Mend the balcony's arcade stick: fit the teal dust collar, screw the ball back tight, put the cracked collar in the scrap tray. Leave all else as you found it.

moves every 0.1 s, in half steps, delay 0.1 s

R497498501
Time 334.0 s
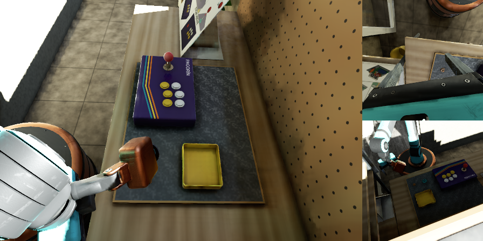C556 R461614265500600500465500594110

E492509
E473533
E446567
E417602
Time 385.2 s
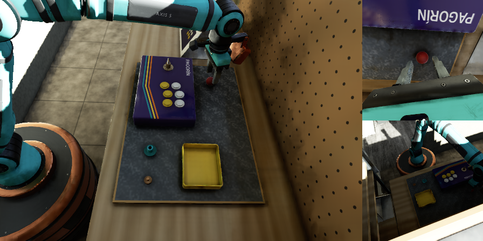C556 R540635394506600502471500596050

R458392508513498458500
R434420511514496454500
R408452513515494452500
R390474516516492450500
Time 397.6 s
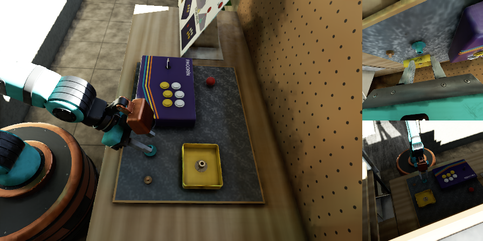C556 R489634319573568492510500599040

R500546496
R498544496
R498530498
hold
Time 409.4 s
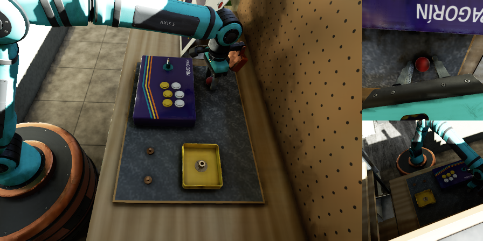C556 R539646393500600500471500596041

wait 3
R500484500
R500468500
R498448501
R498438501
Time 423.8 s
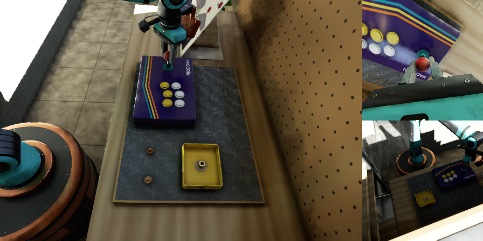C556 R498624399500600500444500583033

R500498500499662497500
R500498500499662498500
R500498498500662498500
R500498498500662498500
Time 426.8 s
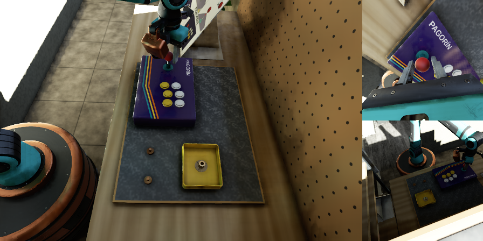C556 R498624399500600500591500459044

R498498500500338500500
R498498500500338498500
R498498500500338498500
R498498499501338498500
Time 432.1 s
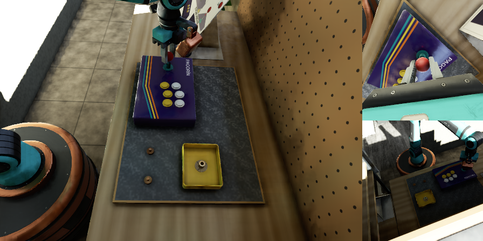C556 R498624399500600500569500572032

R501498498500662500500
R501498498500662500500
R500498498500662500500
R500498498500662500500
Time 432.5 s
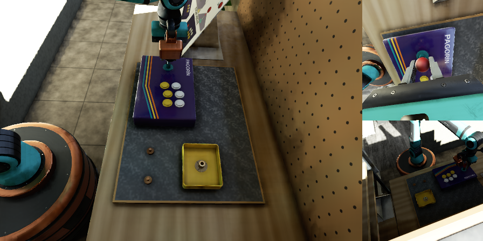C556 R498624400500600500600500497032

R500498498500654500500
R499498498500616500500
R499498498500570500500
R499498499500532500500
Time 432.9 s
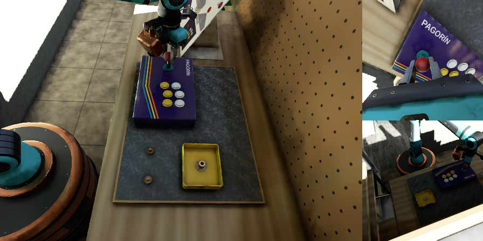C556 R498624399500600500568500427032

hold
hold
hold
hold
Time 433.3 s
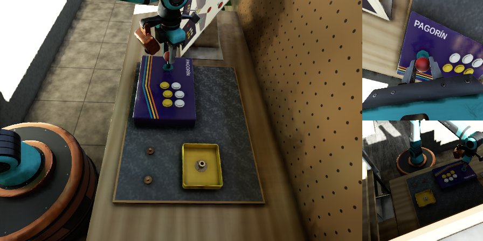C556 R498624399500600500558500418032

R498498499500500500515
R498498499500500500512
hold
hold
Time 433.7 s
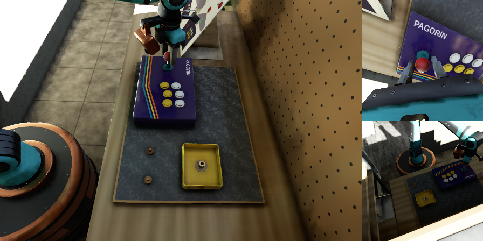C556 R498625399500600500557500418044

R498496499500492500500
R498496499500454500500
R498498499500408500500
R498498499500370500500
R499498499500348500500
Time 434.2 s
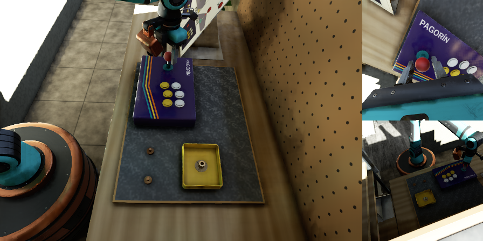C556 R498624399500600500576500435044

R499498498500342500500
R497496499500338500500
R498498498500338500500
R498498500500338498500
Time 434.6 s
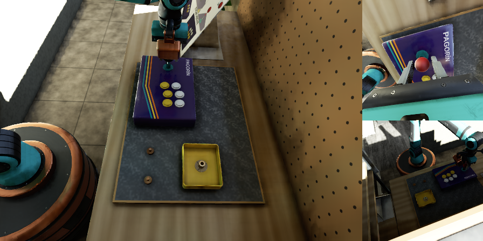C556 R498625399499600500600501510044

R498498500500338498500
R498498499501338498500
R498496499500338500500
R499496499500338500500
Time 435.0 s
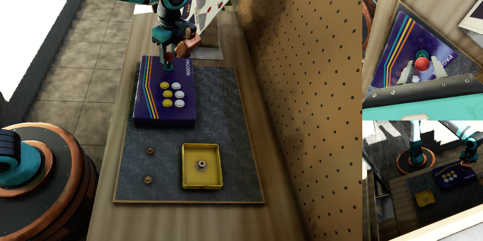C556 R498625399500600500567500574044

R499496498500338500500
R497498499500338500500
R498498498500338500500
R498498500500338500500
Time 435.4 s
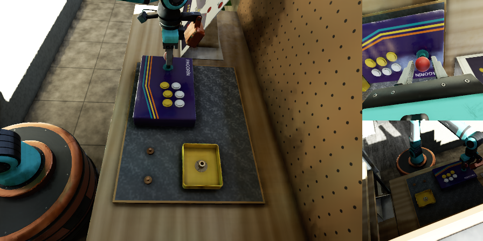C556 R498624399500600500490500600044

R498498499502338501500
R498496499502338501500
R499498499501338501500
R499496498500338500500
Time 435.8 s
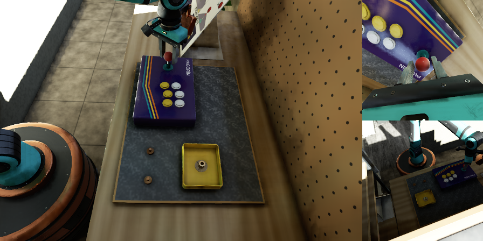C556 R498625399500600500414500551044

R500498500500338500500
R498498500500338500500
R498498500500338500500
R498498500500338500500
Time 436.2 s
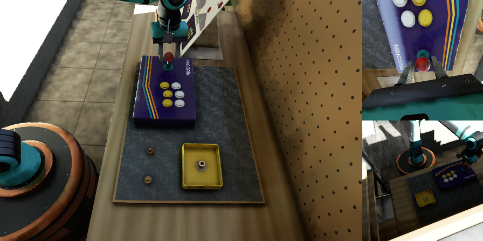C556 R498624399500600500405500470044

R498496499500338500500
R498498499500338500500
R499498499500338500500
R499498498498344501500
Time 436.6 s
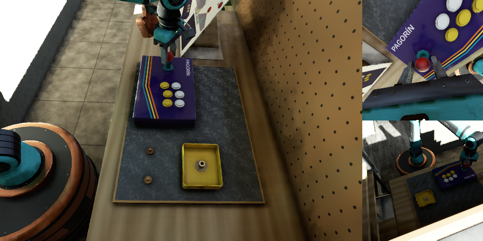C556 R498624399500600500458500409044

R499498498498384501500
R498496500498430500500
hold
R498496500500490500480
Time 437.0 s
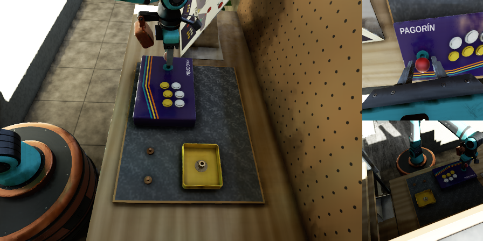C556 R498625399500600500514500401044

hold
hold
hold
R498498500500508500500
R498498500500546500500
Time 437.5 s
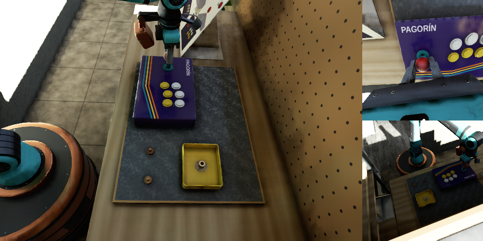C556 R498624399500600500518500402033

R498498500500592500500
R498498500500630500500
R498498500500650500500
R498498498500658500500
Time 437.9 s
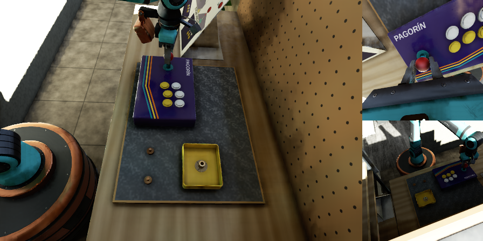C556 R498624399500600500485500401033

R499498498499662498500
R499498498499662498500
R499498499500662500500
R498498499501662498500
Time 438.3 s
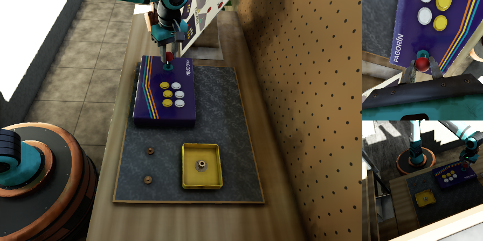C556 R498624399500600500412500453033

R498498499501662498500
R498498500500662498500
R498498500500662500500
R500498500500662500500
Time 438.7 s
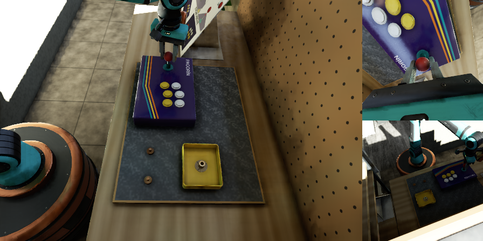C556 R498624399500600500406500534033

R500498500500662500500
R500498500499662498500
R500498500498664499500
R500498500498664499500
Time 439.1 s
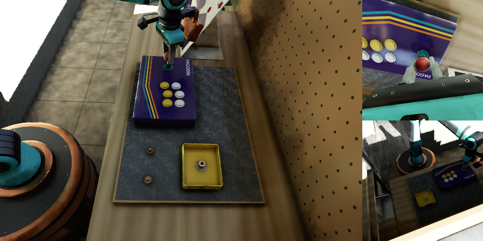C556 R498624399500600500462500592033

R500498500498664499500
R500498500500662498500
R500498498500662498500
R499498498499662498500
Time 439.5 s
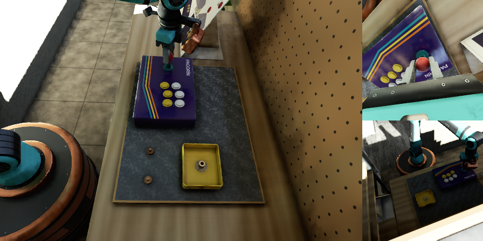C556 R498624399500600500543500590033

R499498498500662500500
R499498499500662500500
R498498499500662500500
R498498499500662500500
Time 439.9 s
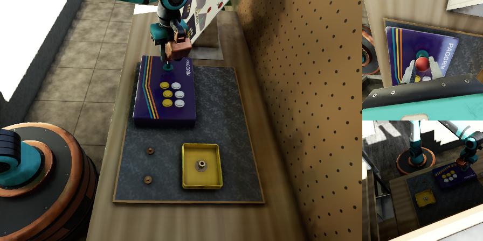C556 R498625399500600500596500528033

R498498500500662500500
R498498498500662500500
R500498498500656500500
R499498498500616500500
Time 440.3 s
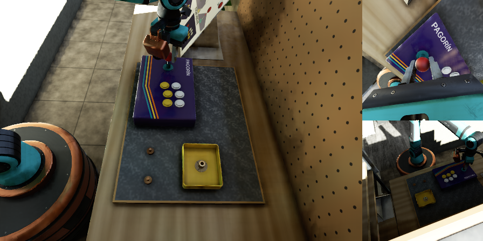C556 R498625399501600500585500448033

R499498498500570500500
hold
hold
R498498499500504500500
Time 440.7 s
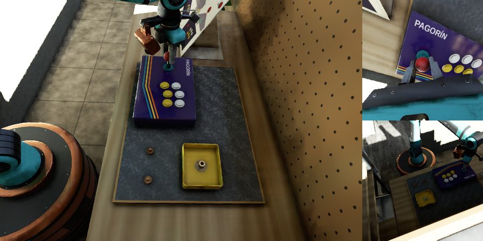C556 R498625399500600500559500419033

hold
hold
R498498499500500500515
R498498499500500500511
hold
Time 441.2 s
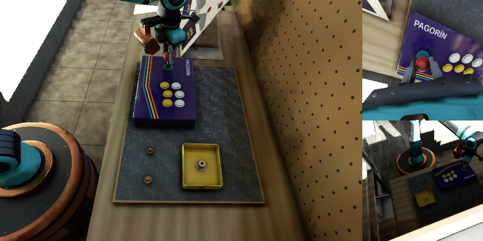C556 R498625399500600500558500418041

hold
R498498499500492500500
R498498499500454500500
R498498499500408500500
R498498499500370500500
